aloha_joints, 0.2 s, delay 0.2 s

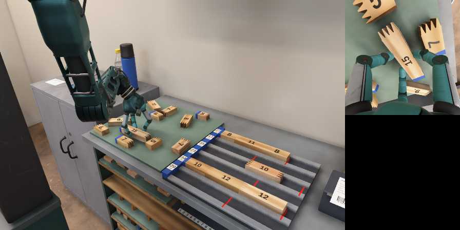R joints -43 10 88 -40 -102 -87, 378 181 43, -1 0 -100, -54 84 0, 44, tips 0 -30 151, 29 17 152, -24 14 151. Torso joints 833. Base. Camera -181 -561 579, 64 61 -46, 67 -74 -5
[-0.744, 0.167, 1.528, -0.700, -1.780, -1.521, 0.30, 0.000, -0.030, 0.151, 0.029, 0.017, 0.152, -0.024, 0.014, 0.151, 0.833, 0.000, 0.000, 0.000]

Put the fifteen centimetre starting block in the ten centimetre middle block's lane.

[-0.549, 0.190, 1.666, -0.713, -1.781, -1.767, 0.17, 0.000, -0.025, 0.149, 0.018, 0.011, 0.148, -0.017, 0.010, 0.148, 0.833, 0.000, 0.000, 0.000]
